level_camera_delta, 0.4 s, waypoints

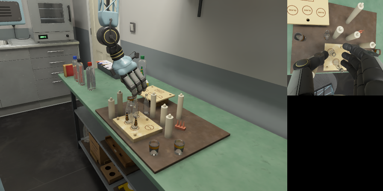R -34 368 907, 41 91 10, 55 -16 -82, 40, tips 0 -32 176, 30 30 178, 0 31 178, -30 30 178. Base. Camera 550, 1 40 92, 100 -2 0

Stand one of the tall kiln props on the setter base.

R538479527503551500501t500500500i500500500m500500500r500500500 B500500500
